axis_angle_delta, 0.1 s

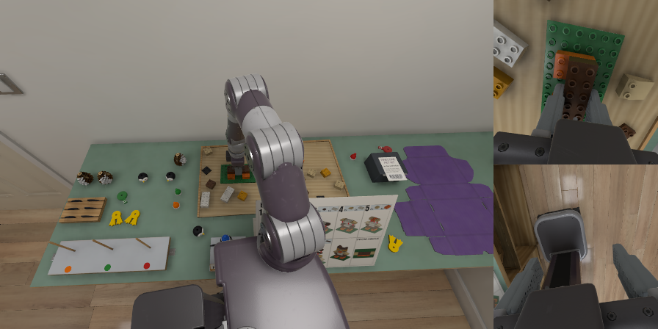R 306 -167 238, 0 0 -100, 0 -100 0, 94. L -2 579 53, 0 1 -100, 12 99 1, 31. Base. Head 81 57. Camera -49 69 868, 9 54 -84, 99 -16 0

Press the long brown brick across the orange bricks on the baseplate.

right position: 0.0 0.2 0.1; rotation: -0.99 -0.17 -0.02 0.1
left position: 0.1 0.0 -0.1; rotation: -0.87 -0.48 -0.09 0.1; gripper: 2.1
base: 0.0 0.0 0.0
head: -0.1 0.0
